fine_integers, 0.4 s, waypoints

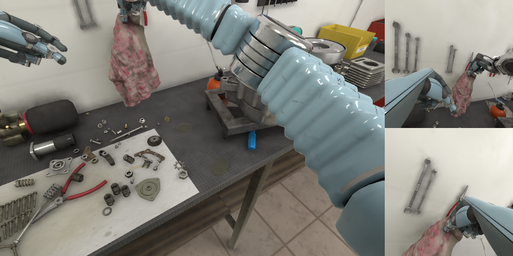R 794 -47 1221, 33 20 -92, 93 -24 28, 0, tips 17 83 125, 18 95 128, 6 70 80, -10 65 58, -22 62 51. L 597 104 1208, 10 -76 -64, -99 -6 -9, 16, tips 17 -60 127, 16 -116 127, 7 -69 82, -9 -63 72, -20 -61 63. Head -19 41. Camera 126 -27 1357, 71 -24 -66, -32 -95 0
79405,-4696,122111,23619,19010,5968,0,1741,8253,12527,1801,9495,12762,649,7049,7986,-996,6490,5765,-2177,6222,5124,59658,10385,120804,17539,-17188,9049,1565,1682,-6036,12749,1631,-11587,12720,658,-6915,8154,-939,-6308,7197,-2046,-6062,6300,-3249,7211

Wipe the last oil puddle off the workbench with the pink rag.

78926,-5385,122293,22602,19948,5714,0,1799,10158,11659,2273,7038,11772,751,6937,7659,-1032,6534,5752,-2112,6218,5103,59927,9741,120529,17493,-17100,9074,1420,1577,-6169,12731,1633,-11556,12723,676,-6841,8168,-963,-6308,7200,-1979,-6087,6231,-3248,7211
